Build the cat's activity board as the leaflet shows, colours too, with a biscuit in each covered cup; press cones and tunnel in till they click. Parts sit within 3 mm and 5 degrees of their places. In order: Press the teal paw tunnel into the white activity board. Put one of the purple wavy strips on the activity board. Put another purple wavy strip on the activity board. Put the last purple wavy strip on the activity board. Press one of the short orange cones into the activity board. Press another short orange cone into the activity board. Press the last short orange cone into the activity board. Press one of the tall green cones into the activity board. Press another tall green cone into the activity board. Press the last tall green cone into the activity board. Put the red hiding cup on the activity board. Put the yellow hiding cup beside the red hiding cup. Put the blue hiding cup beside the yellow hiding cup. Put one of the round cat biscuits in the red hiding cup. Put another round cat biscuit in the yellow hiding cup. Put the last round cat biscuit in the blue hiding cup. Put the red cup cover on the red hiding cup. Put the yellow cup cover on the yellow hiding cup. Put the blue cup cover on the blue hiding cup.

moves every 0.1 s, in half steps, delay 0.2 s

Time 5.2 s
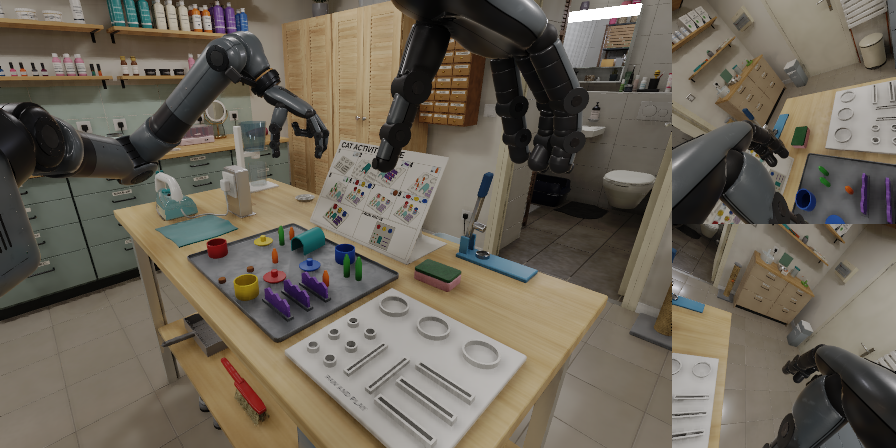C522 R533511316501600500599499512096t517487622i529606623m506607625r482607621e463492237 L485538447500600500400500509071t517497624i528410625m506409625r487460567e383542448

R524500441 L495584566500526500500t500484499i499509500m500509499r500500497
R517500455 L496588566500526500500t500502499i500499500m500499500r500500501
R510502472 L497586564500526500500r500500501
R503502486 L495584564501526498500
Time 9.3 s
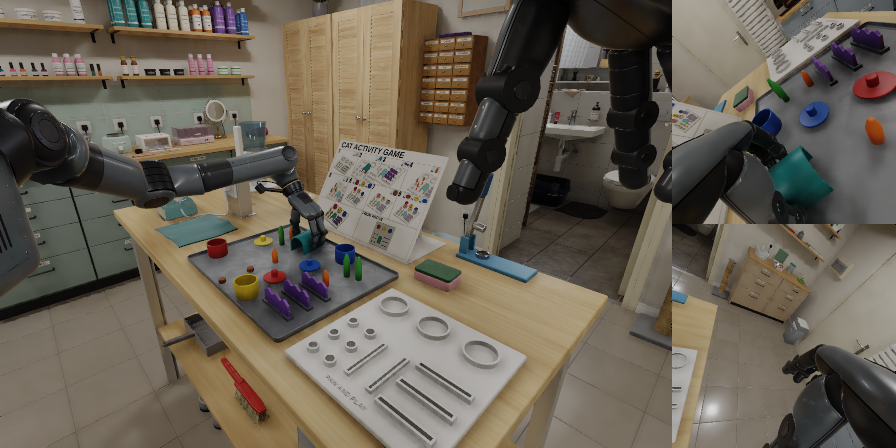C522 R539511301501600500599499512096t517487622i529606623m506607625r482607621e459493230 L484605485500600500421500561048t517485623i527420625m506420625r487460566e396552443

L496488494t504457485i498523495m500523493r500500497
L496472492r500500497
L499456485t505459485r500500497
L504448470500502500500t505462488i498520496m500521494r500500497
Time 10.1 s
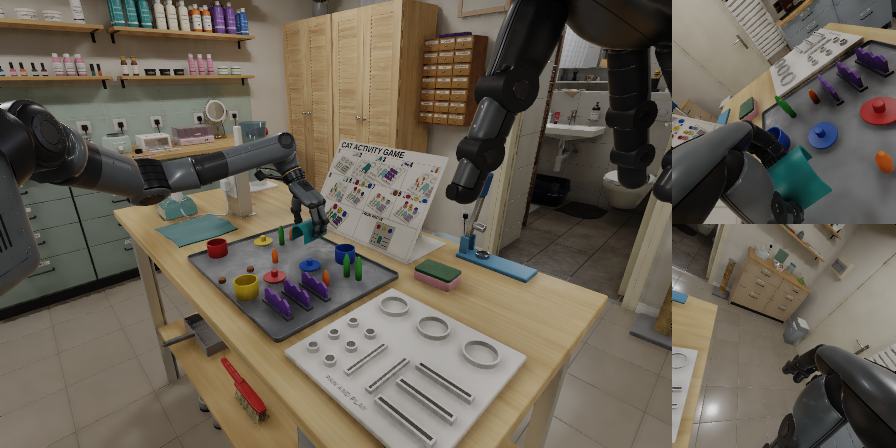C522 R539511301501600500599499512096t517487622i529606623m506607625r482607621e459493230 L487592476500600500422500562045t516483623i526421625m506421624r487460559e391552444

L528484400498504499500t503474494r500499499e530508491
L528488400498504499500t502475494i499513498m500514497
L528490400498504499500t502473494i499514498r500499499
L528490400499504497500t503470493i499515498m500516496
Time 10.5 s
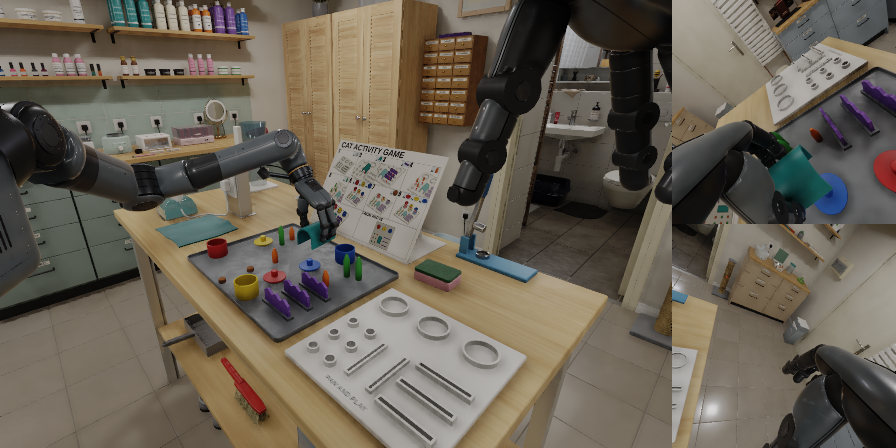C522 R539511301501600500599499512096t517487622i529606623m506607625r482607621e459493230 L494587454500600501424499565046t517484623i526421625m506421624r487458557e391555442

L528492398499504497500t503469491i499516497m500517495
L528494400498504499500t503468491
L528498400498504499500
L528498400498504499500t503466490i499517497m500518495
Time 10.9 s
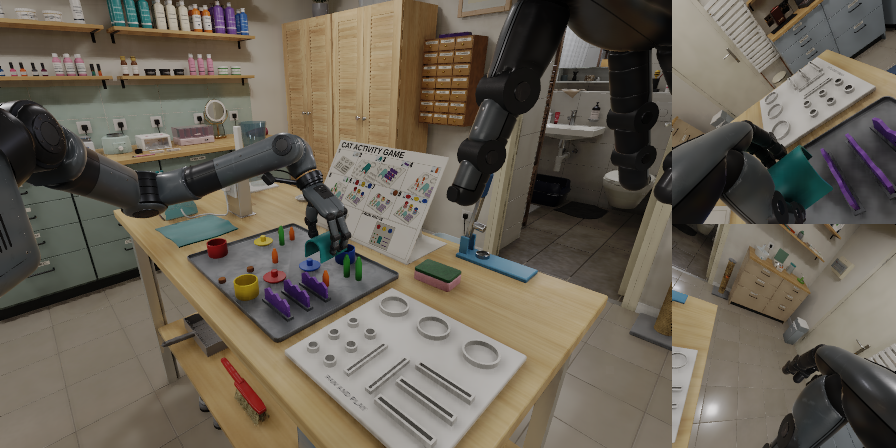C522 R539511301501600500599499512096t517487622i529606623m506607625r482607621e459493230 L501585432500600501426500567046t517484623i526421625m506421625r486458556e395558439

L527500401498504499500
L528502400499504497500
L528502400501504498500t503467491
L528504400500504500500
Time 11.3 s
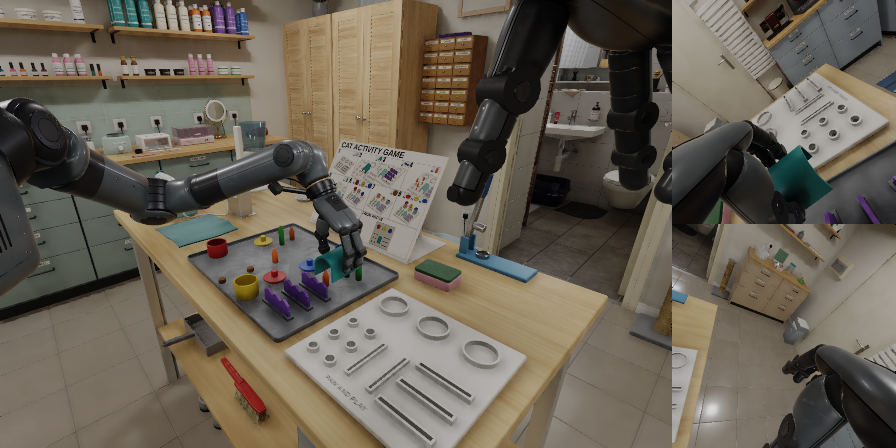C522 R539511301501600500599499512096t517487622i529606623m506607625r482607621e459493230 L508585410500600500428500569045t517483623i526421625m506421625r486458556e403561435

L527506401498504499500t503468492i499516498m500516496
L527510401499504497500t503469492i499515498
L528512404499504497500t503470493
L526516405500504500500t503471493i499514498m500515496
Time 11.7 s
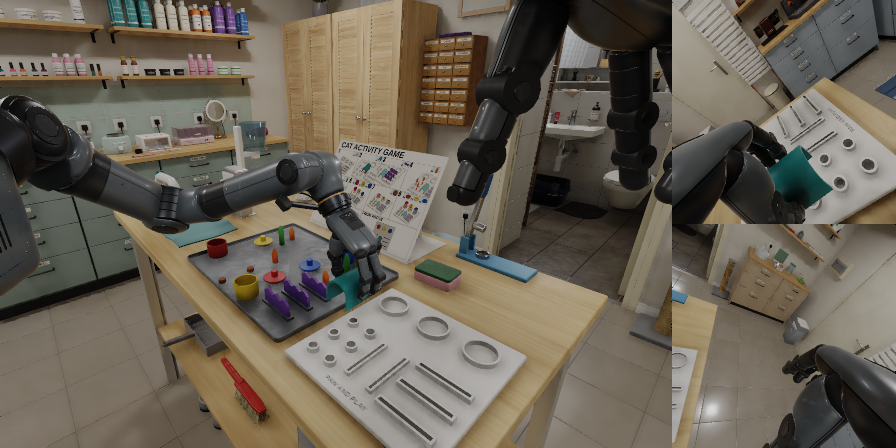C522 R540511300501600500599499512096t517487622i529606623m506607625r482607621e459493230 L515586388500600500430500571046t517484624i526421625m506421625r486458556e414563428

L521522419t503472493
L517526436499502497500
L510528459
L502524482t503470492i499515497m500516495
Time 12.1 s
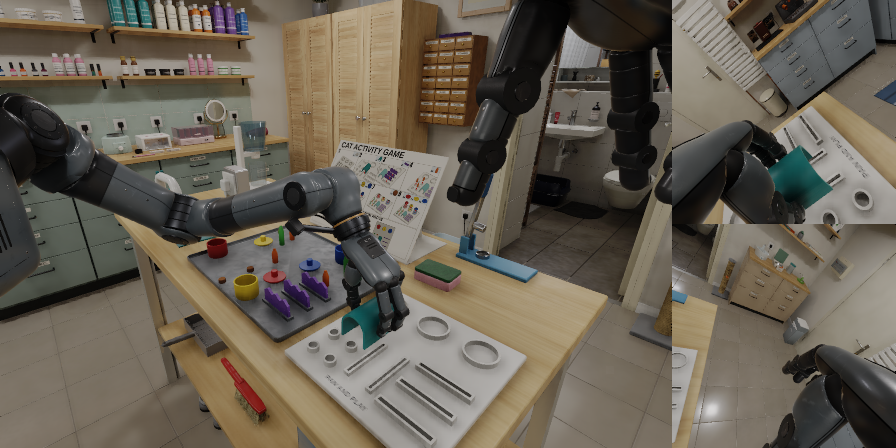C522 R540511300501600500599499512096t517487622i529606623m506607625r482607621e459493230 L521590369499600501432499573046t517484623i526421625m506421625r486458556e422565420

L496516494
hold
Lt503468492m500516496
hold
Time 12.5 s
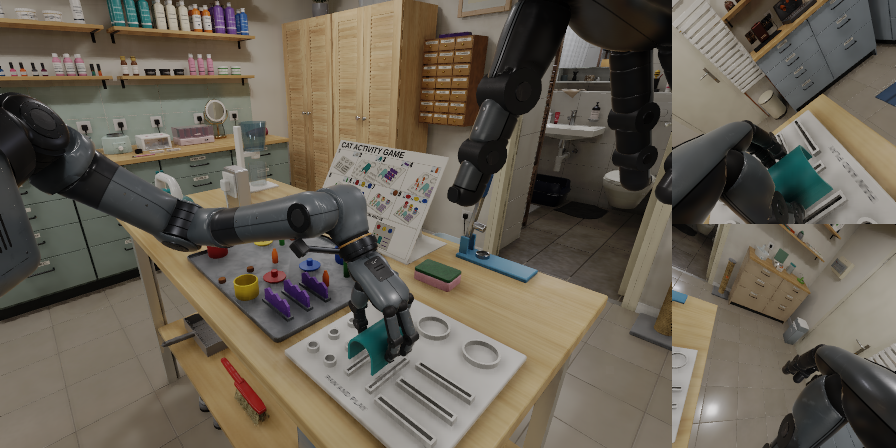C522 R539511301501600500599499512096t517487622i529606623m506607625r482607621e459493230 L522594365500600500432500573046t517484623i526421625m506421624r486458556e422566418

hold
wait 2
L495500503
hold
hold
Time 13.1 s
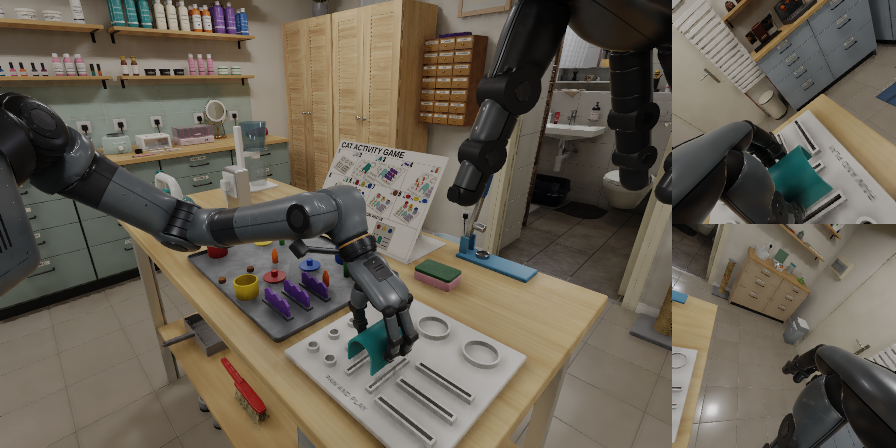C522 R539511301501600500599499512096t517487622i529606623m506607625r482607621e459493230 L522594365500600500432500573046t517484624i526421625m506421625r486458556e422566418

hold
L496510499505502497500
L494520498508502496500
L494522500508502496500
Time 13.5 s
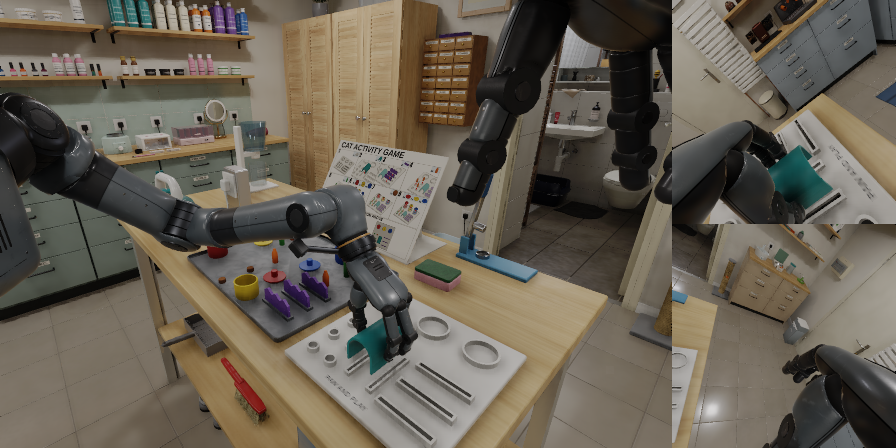C522 R539511301501600500599499512096t517487622i529606623m506607625r482607621e459493230 L522595365501600501432500574046t517484624i526421625m506421625r486458556e422567418

L494520500508502494500
L496516499
L497512497
L497510495
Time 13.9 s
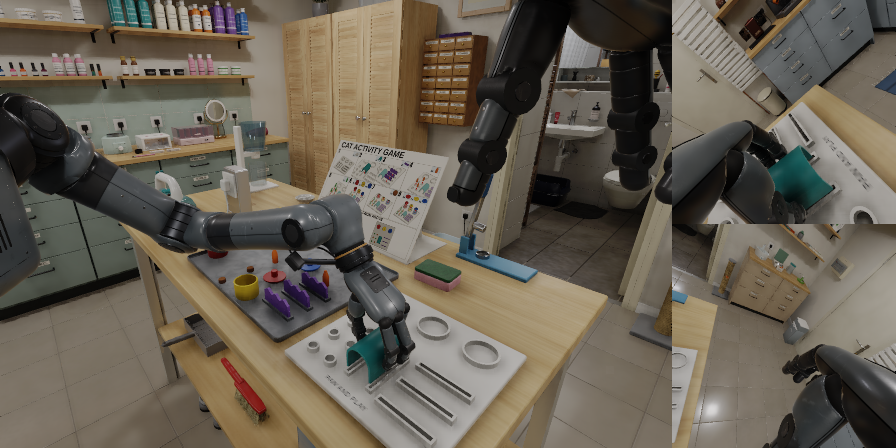C522 R539511300501600500599499512096t517487622i529606623m506607625r482607621e459493230 L522599366504600506433498574046t517484624i526421625m506421625r486458556e421568418

L496508494
L494506498499500502500
L496506501497500503500
L497504501494500504500
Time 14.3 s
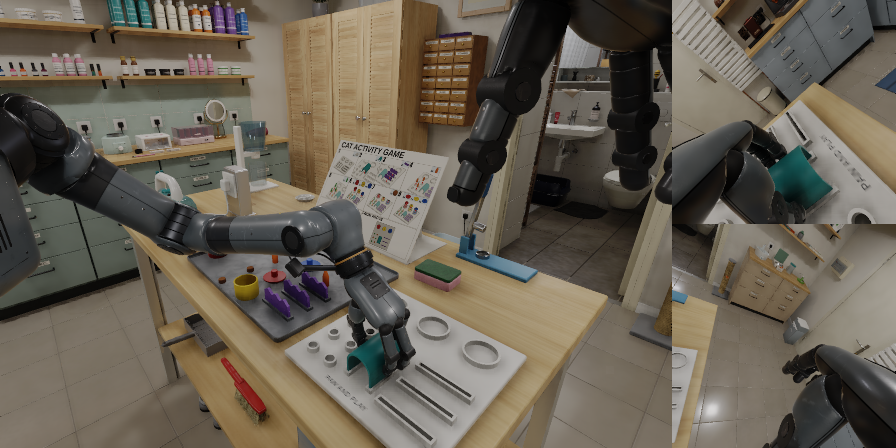C522 R540511300501600500599499512096t517487622i529606623m506607625r482607621e459493230 L521601365504600506433498574046t517484624i526421625m506421625r486458556e421568418

L499504502494500506500
L497504501
hold
hold
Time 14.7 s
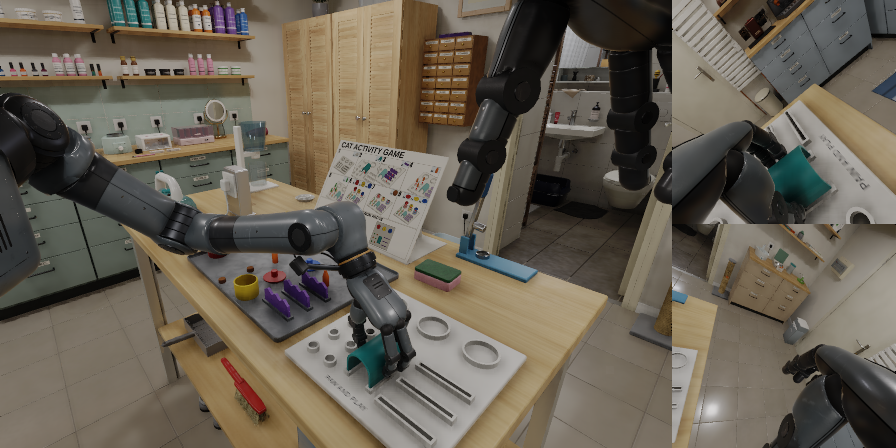C522 R540511301501600500599499512096t517487622i529606623m506607625r482607621e459493230 L522602365500600502433498575046t517484623i526421625m506421625r486458556e421568417

L496510501
L496522501
L496530501
L496538501
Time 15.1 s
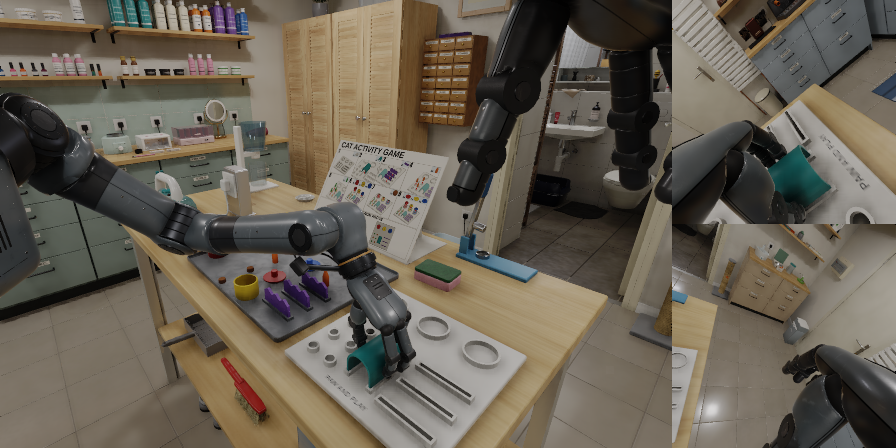C522 R539511300501600500599499512096t517487622i529606623m506607625r482607621e459493230 L522602365501600502433499575045t517484623i526421624m506421624r486458556e421568417

L497540501t503467491i499516498m500517496
L496536501t503465490i499517497m500518495
L496524501t504463489i499518497m500519495
L496510501t504461488i499519496
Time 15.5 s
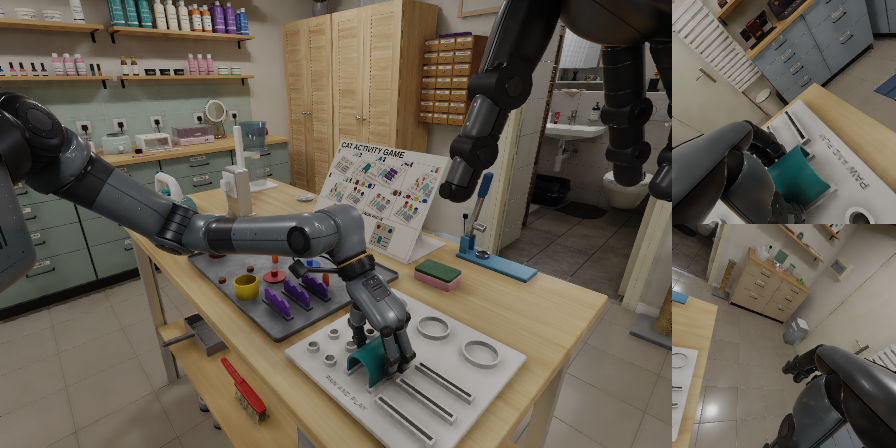C522 R538511300501600500599499512096t517487622i529606623m506607625r482607621e459493230 L522603365502600502433500574045t516484623i526422624m506422624r486458556e421568417

L496502501
L496496501
L496494501t504463489i499518497
Lt504465490i499517497m500518495
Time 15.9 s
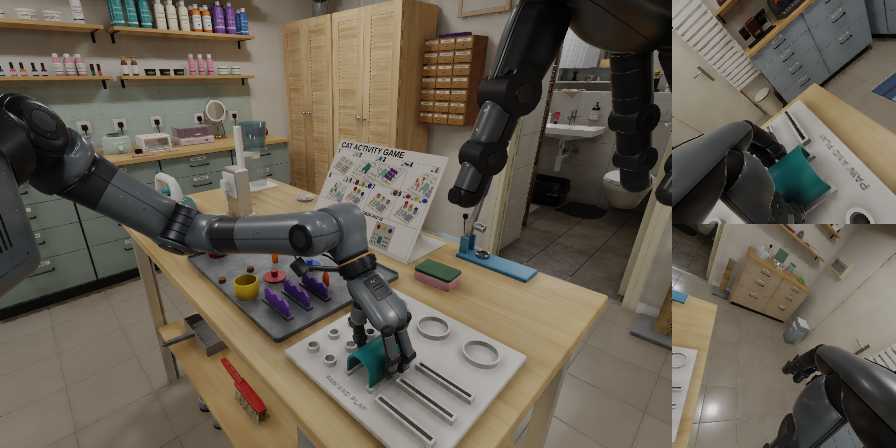C522 R540511300501600500599499512096t517487622i529606623m506607625r482607621e459494230 L522602365500600502433498574045t516484623i526422624m506422624r486458556e421568417

Lt503467491i499516497m500517495
R494500500 L496494501t503469492i499515498m500516496
R494500500 Lt502477495i499511498m500512497
L496496501t501492499i500504500m500504499
Lt500501500i500499500m500499500
Lt500501500i500499500
Lt500502500i500499500m500499500
Lt500502500i500498500m500498500
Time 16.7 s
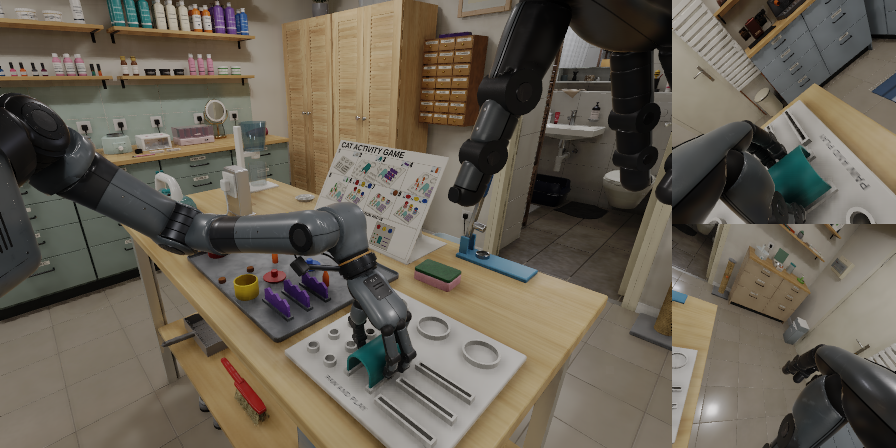C522 R540511301501600500599499512096t517487622i529606623m506607625r482607621e459493230 L522602365500600502433498575049t517485624i527420625m506420625r486458556e421568417

Lt500506500i500495500m500495500r500501502
L496502499t500508500i501491500m500492500r500501505
Lt500506500i501494500m500494500r500500506
Li500499500m500499500r500501505
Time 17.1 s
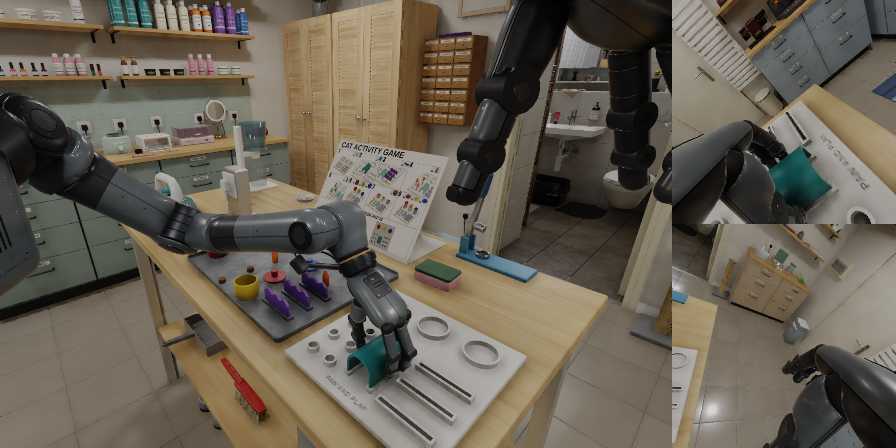C522 R539511301501600500599499512096t517487622i529606623m506607625r482607621e459493230 L522601365500600502433498575057t517489624i527416625m506416625r487458557e421568418

L496498499t500501500i500503500r500501505
L496488499t500499500r500501504
L496474501t500499500
L496456501500498500500r500500502
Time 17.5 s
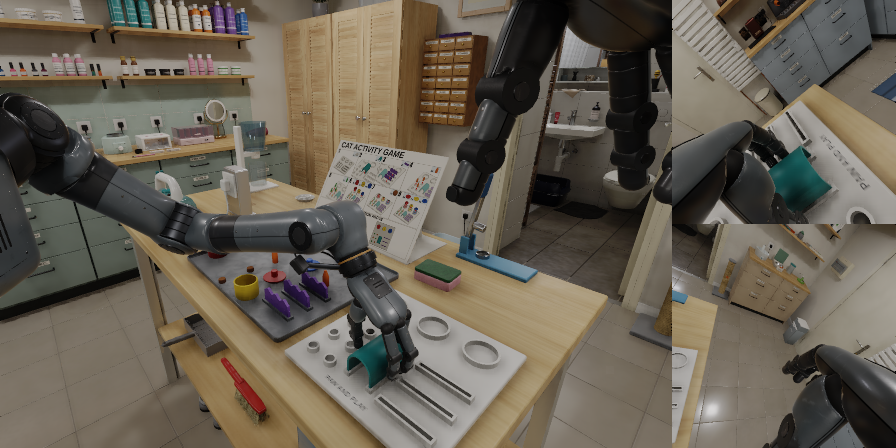C522 R539511301501600500599499512096t517487622i529606623m506607625r482607621e459493230 L522601365500600502433498575064t517494624i527413625m506413625r487459564e422567418

L496444501500494500500t500497500i500502500m500503500
L491444508500482500500t500492500i499508500m500508500
L483450518499468502500t500488500i499512500m500512500
R494500498 L474462527499464502500t500489500i499512500m500512500
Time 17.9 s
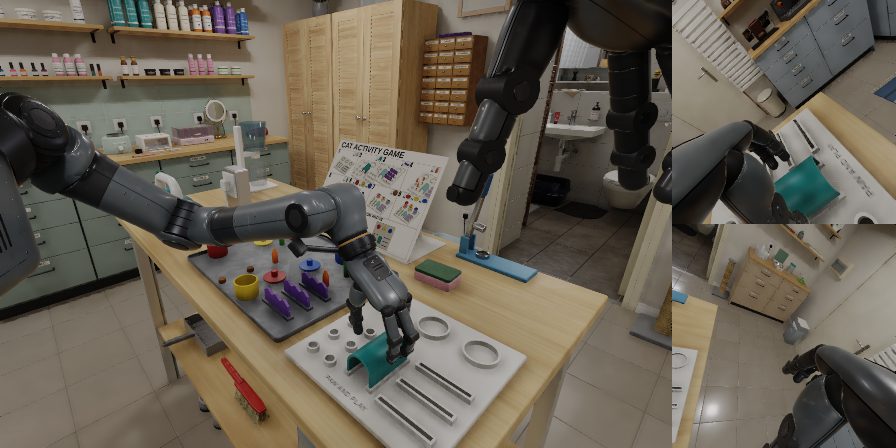C522 R539511301501600500599499512096t517487622i529606623m506607625r482607621e459493230 L521590366500600502430498572060t517492624i527415625m506415625r487460567e423565419

L469472536500464500500t500490500i499512500m500513500
L465482541500464500500t500491500i499506500m500506500
R496500499 L464486545500464500500t500492500i499506500m500506500
L464492545500466500500t500497499i500504499m500504499
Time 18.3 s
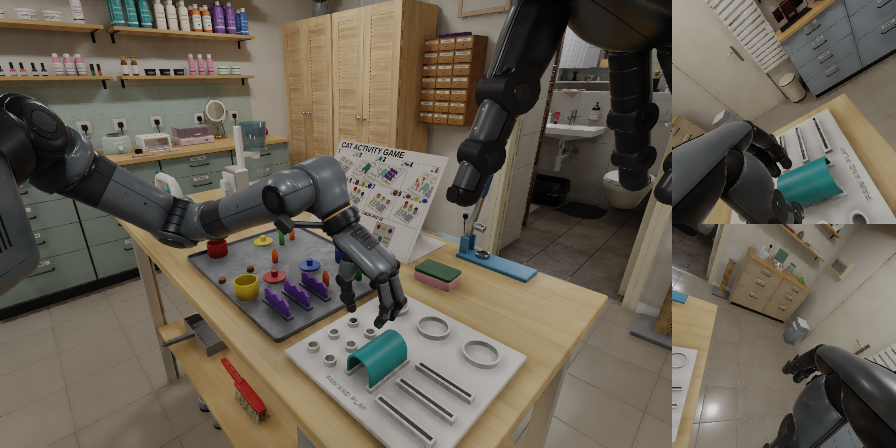C522 R539511300501600500599499512096t517487622i529606623m506607625r482607621e459494230 L516582372499600502413499550032t517479624i526430625m506430625r487460567e416567423

L462498544500464500500t502485495i499511497m500511496r500500498
L462500542500464500500t501500500i500501500m500501500r500501500
L462502544500464500500t501489497i500505499m500505498r500500499
L462504544500464500500t499506503i500496502m500496502r500500501
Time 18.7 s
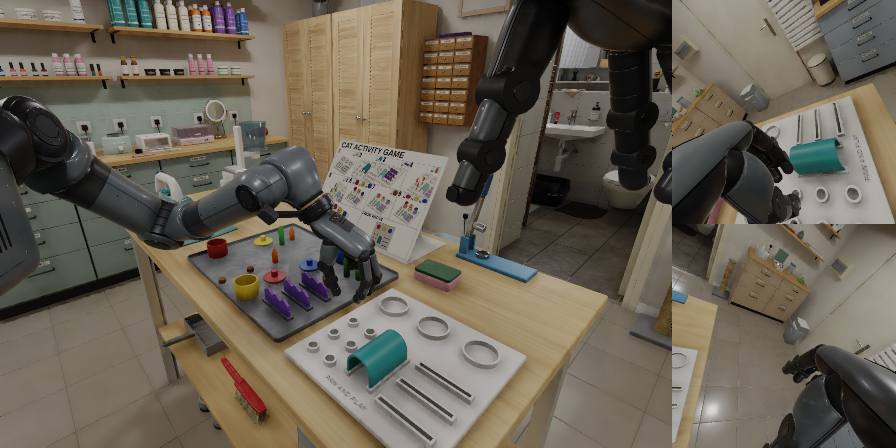C522 R539511300501600500599499512096t517487622i529606623m506607625r482607621e459494230 L509581383499600501403499524013t518468622i525438623m506438623r487460566e406570425

L464506545502464501500t499504502i500497501
L464508545502464501500t499506502
L464508543500466500500
R496500499 L462510542500466500500
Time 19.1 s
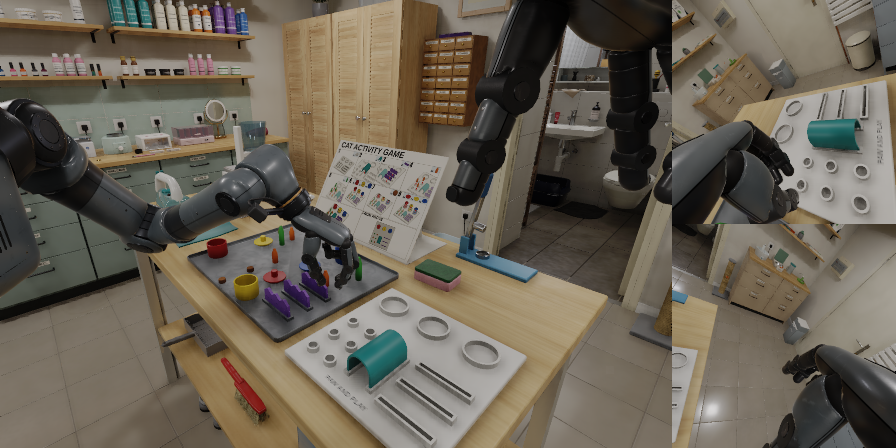C522 R539511300501600500599499512096t517487622i529606623m506607625r482607621e459494230 L501581393500600501400500496019t517471624i525435625m506435624r487460567e397572426

L462512542500464500500
L462514542500464500500
L464516543502464501500
L464516543502464501500
